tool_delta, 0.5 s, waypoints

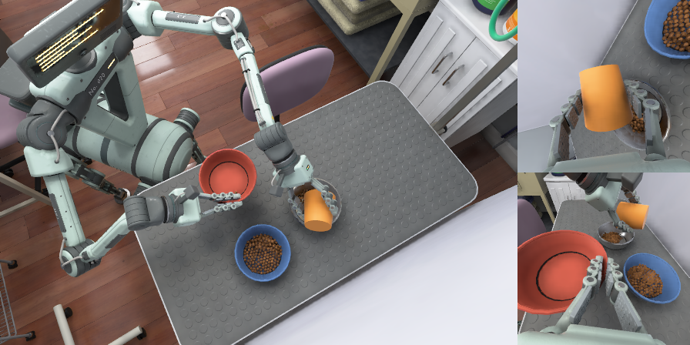R -54 811 248, 83 49 27, 22 15 -96, 6. L 169 824 225, 54 63 -56, -76 65 0, 73. Camera 1779, 1 93 38, 100 -1 0

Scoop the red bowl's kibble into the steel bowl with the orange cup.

R500500500500500500494 L500500500500500500494
